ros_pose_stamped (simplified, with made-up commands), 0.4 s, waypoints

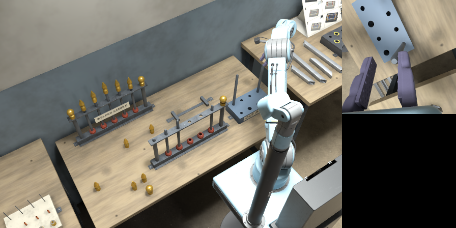R 546 -350 290, 13 46 -88, 96 -28 0, 30. Base. Camera -380 672 1562, 55 -28 -79, -52 -85 -6
pose: {position: {x: 0.5462, y: -0.3496, z: 0.2897}, orientation: {x: -0.775, y: -0.582, z: -0.196, w: 0.150}}
gripper: {position: 0.0303}
base: {forward: 0.0000, left: 0.0000, turn_left: 0.000}

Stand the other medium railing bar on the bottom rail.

pose: {position: {x: 0.5487, y: -0.3547, z: 0.2848}, orientation: {x: -0.775, y: -0.582, z: -0.195, w: 0.148}}
gripper: {position: 0.0312}
base: {forward: 0.0000, left: -0.0004, turn_left: 0.000}
